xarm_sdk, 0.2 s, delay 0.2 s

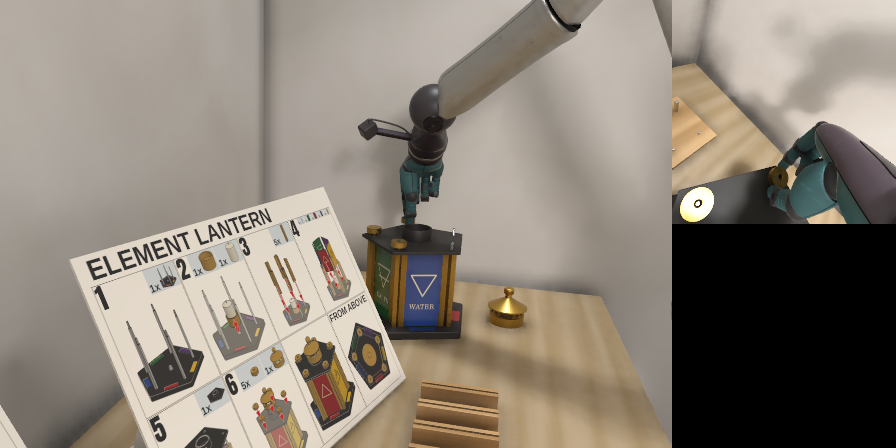R 533 -308 967, -1 0 -100, 21 -98 0, 11, tips 16 28 125, 15 63 126, 7 44 70, -10 42 61, -21 40 55. Base. Camera 432 821 1255, 20 -94 -26, -98 -21 3
arm.set_servo_cartesian([532.9, -307.9, 966.9, 179.9, 0.4, 12.1])
arm.set_gripper_position(94)
arm.move_thumb(15.7, 28.2, 124.5)
arm.move_index(15.2, 63.4, 126.3)
arm.move_middle(7.0, 44.3, 69.9)
arm.move_ring(-10.1, 41.8, 61.3)
arm.move_little(-21.3, 40.4, 55.5)
base.move(0.0, 0.0, 0.0)

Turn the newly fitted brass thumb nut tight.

arm.set_servo_cartesian([533.2, -307.8, 967.2, 179.9, 0.4, 12.0])
arm.set_gripper_position(141)
arm.move_thumb(8.6, 24.8, 124.6)
arm.move_index(22.8, 66.3, 126.2)
arm.move_middle(6.9, 44.3, 69.2)
arm.move_ring(-10.1, 41.8, 62.3)
arm.move_little(-20.9, 40.5, 55.6)
base.move(0.2, 0.1, 0.0)
